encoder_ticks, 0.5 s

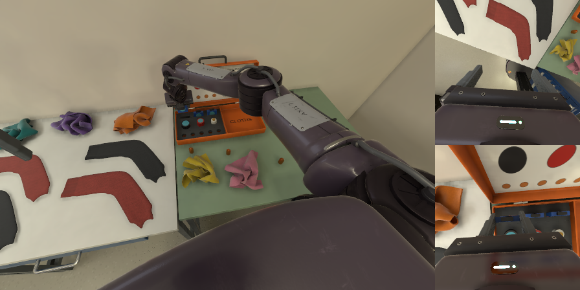R joints 83 10 -96 41 -58 -20 -48, 748 -144 96, 48 -13 -87, -26 -97 0, 49. L joints 164 40 -147 109 -78 47 -42, 429 283 376, 0 -1 -100, 2 -100 1, 110. Torso joints 738. Base. Head -26 54. Camera 123 -29 639, 52 -25 -82, -43 -90 0
2989,2165,958,2510,1389,1817,1500,49,3918,2502,380,3294,1160,2587,1572,110,738,0,0,2048,1755,2667

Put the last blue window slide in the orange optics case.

2955,2139,944,2454,1436,1829,1473,46,3918,2503,380,3294,1160,2587,1572,110,738,0,0,2048,1755,2666
